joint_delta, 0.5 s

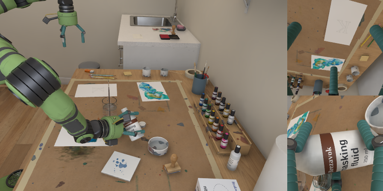R joints 40 98 -102 114 -63 -50 -20, 404 -505 85, 94 -17 -30, -22 -97 -13, 74. L joints 107 9 -86 86 106 -98 78, 441 -30 293, 0 0 -100, 0 100 0, 102. Torso joints 690. Camera -114 -975 622, 66 56 -50, 67 -74 4

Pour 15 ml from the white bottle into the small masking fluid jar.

R482515523482439580365498
